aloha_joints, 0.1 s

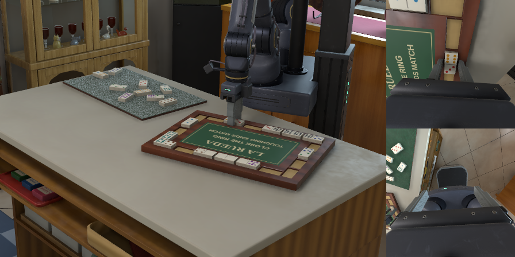R joints -52 16 -2 91 -12 89 52, 308 3 316, 0 0 -100, 0 -100 0, 110. L joints 93 4 -2 124 3 32 -104, 39 503 33, 0 0 -100, -13 -99 0, 37. Torso joints 482. Base. Camera -447 2178 713, 32 -87 -38, -93 -35 3
[1.623, 0.068, -0.027, 2.169, 0.054, 0.556, -1.822, 0.33, -0.912, 0.278, -0.034, 1.580, -0.211, 1.560, 0.910, 1.00, 0.482, 0.000, 0.000, 0.000]

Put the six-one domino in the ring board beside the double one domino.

[1.612, 0.017, -0.026, 2.163, 0.040, 0.612, -1.799, 0.33, -0.913, 0.278, -0.034, 1.580, -0.211, 1.559, 0.910, 1.00, 0.482, 0.000, 0.000, 0.000]
